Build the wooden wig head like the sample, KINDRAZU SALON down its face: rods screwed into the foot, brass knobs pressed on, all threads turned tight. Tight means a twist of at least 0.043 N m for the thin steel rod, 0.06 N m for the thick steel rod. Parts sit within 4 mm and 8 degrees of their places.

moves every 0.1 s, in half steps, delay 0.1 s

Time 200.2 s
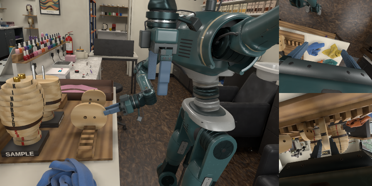C519 R462602458407534487514500401025e506568539 L510535362499600499513499401110e576481327

R488502498
R496500499
hold
R500500500500500500474
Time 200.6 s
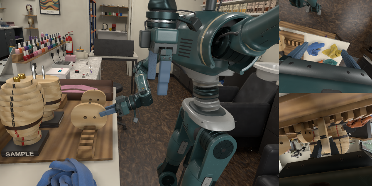C519 R459603458407534487514500401025e505568539 L510535362499600499513499401110e576481327

hold
hold
hold
hold
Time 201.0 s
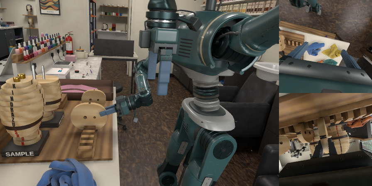C519 R459603458407534487514500401017e505568539 L510535362499600499513499401110e576481327

hold
R500488500
R500472500
R498442499
R498418499502500501500e477480502
R490404502510500503500e469472497
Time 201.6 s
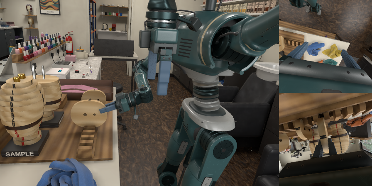C519 R459595458407535487514500401017e503566540 L510535362499600499513499401110e576481327

R478402505522500505500e461466490
R462414507536500507500e455460482
R450424510549500507500e450454476
R440432512559500508500e448448474
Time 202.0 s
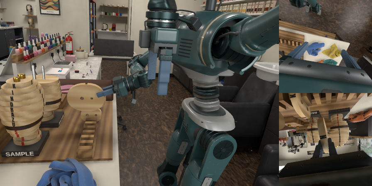C519 R454576459406534493514520403017e494557537 L510535362499600499513499401110e576481327

R436436514563500509500e453444476
R436438514566500512500e456440478
R434436513566500512500e458436478
R434436513568500510500e463434482
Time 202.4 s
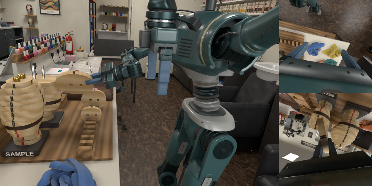C519 R439561462404525509510567426017e484545532 L510535362499600499513499401110e576481327

R434434513566500509500e469434484
R434438513564500507500e475438489
R433444514562500508500e479440490
R429456516553500508500e485450496
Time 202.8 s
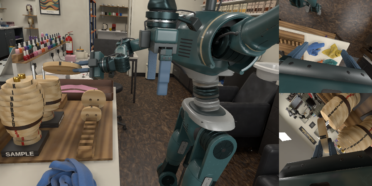C519 R426550465403514518506591460017e479532530 L510535362499600499513499401110e576481327

R425474518543500508500e491464498
R418496522535500506500e496478499
R417512524526500504500e497488497
R422520523519500503500
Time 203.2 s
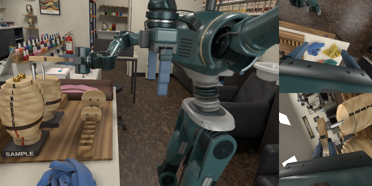C519 R407546469402503521501600491017e477526529 L510535362499600499513499401110e576481327

R432518521516500503500
R453514515512500502500
R471510510
R487506502502498501500
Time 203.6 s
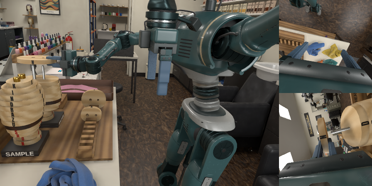C519 R397549472402500521500600500017e477527528 L510535362499600499513499401110e576481327

R497502500
R502500501
hold
hold
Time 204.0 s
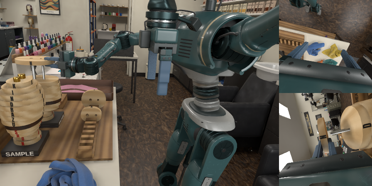C519 R396550473402500521500600500017e477527528 L510535362499600499513499401110e576481327

hold
R502502501502502501500
R502506504
R503510503
R502510501
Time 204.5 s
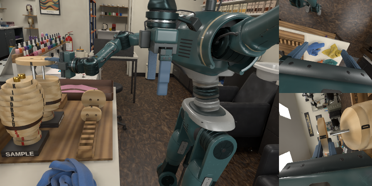C519 R396551473402500521500600501017e477527528 L510535362499600499513499401110e576481327

R502510501
R500510500
R500512500
R501510498
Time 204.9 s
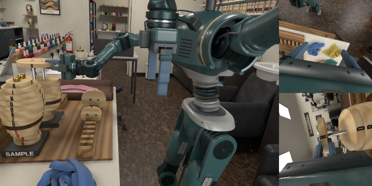C519 R396553473402500521500600500017e477529528 L510535362499600499513499401110e576481327

R501510498
R500508500
R500506500
hold
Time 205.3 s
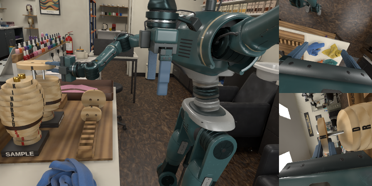C519 R396555473402500521500600500017e477530527 L510535362499600499513499401110e576481327

hold
hold
R500506500
R500518500500500500510
R500528500500500500508e499508489
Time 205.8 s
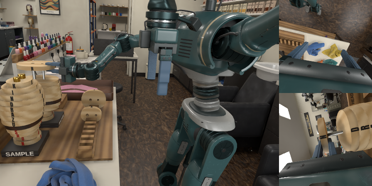C519 R396558473402500521500600500023e478531527 L510535362499600499513499401110e576481327

R500532500
R502530501
R503528500498500496500
R507518498496500489500
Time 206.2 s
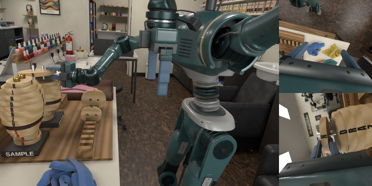C519 R397564473402502522502600500025e478533525 L510535362499600499513499401110e576481327

R514508496496500481500
R517502496495500478500
R517500496496500481500
R522500495
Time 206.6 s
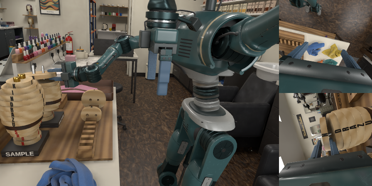C519 R399565473404515521515599497025e478532528 L510535362499600499513499401110e576481327

R528498495498500496500
R526498494
R522498495
hold
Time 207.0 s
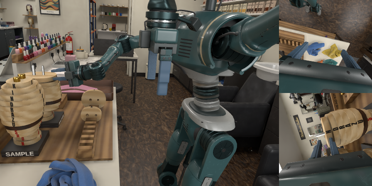C519 R405564471404517521517598496025e478532529 L510535362499600499513499401110e576481327

R503502500
hold
hold
R518498500497500500500
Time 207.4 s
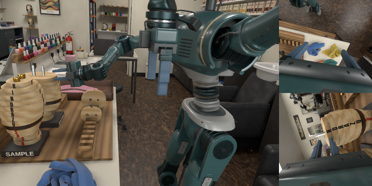C519 R405564471404517521517598496025e478532529 L510535362499600499513499401110e576481327

R540496502493500499500e503496515
R564500517480502499500e511502536
R577506533466504500500e523514556
R580520557449506499500e539524580
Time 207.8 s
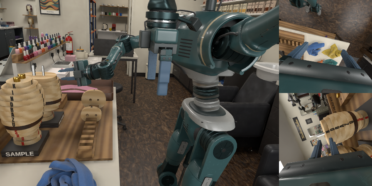C519 R417565475404521519518597482025e481533536 L510535362499600499513499401110e576481327

R577532576437506497500e557524600
R575538585432506497500e573522612
R577538586430506499500e586512612
R577538586429506500500e597500608
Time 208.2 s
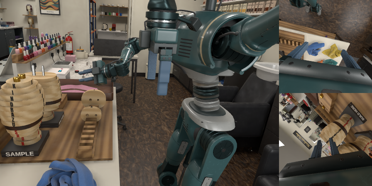C519 R433572491406531511518577439025e495537558 L510535362499600499513500401110e576481327

R574534583430506499500
R575536585429506497500
R573536580430506499500
R569544574434506497500
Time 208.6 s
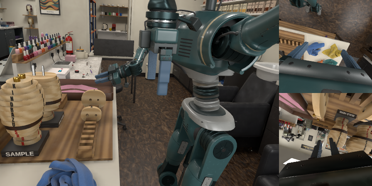C519 R449579509406535498516537409025e518532578 L510535362499600499513499401110e576481327

R559554560442504498500
R543562542456502499500
R527564523469502500500
R515554510480502499500
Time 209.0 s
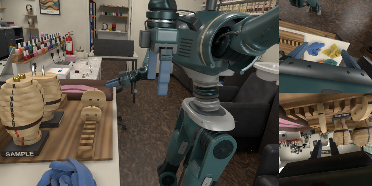C519 R459592518407534488515505401025e529528583 L510535362499600499513499401110e576481327

R507536501
R503516500
R500506500
hold
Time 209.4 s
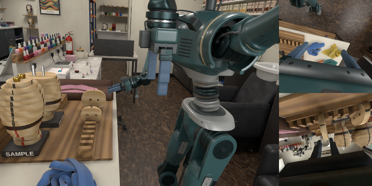C519 R460596519407534487514501401025e528531582 L510535362499600499513499401110e576481327

hold
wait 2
R500510500
R497522500
R488534498497500500500e482522487
